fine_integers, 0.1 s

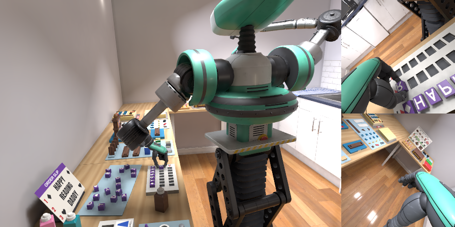R 413 -241 526, 0 0 -100, 100 0 0, 96, tips 15 -12 123, 21 106 124, 4 106 125, -13 107 122, -28 104 102. L 347 265 37, 0 0 -100, 25 97 0, 10, tips 15 -30 124, 15 -64 126, 7 -45 63, -10 -43 56, -22 -42 51. Base. Camera -696 509 606, 93 -28 -25, -30 -95 -5
41343,-24092,52594,-22198,-22212,16,9600,1493,-1202,12307,2112,10564,12425,394,10632,12533,-1255,10667,12163,-2816,10435,10224,34674,26463,3688,-3878,-31163,-21,963,1519,-2973,12414,1506,-6370,12553,673,-4501,6291,-983,-4282,5581,-2178,-4159,5088,0,0,0

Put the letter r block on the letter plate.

41322,-24112,52597,-22198,-22212,18,9600,1492,-1200,12307,2112,10562,12425,393,10631,12533,-1256,10666,12164,-2816,10434,10224,34678,26470,3164,-3872,-31161,-21,0,1719,-5175,11664,1912,-4119,11703,671,-4511,6297,-996,-4222,5601,-2127,-4119,5108,-3,3,1
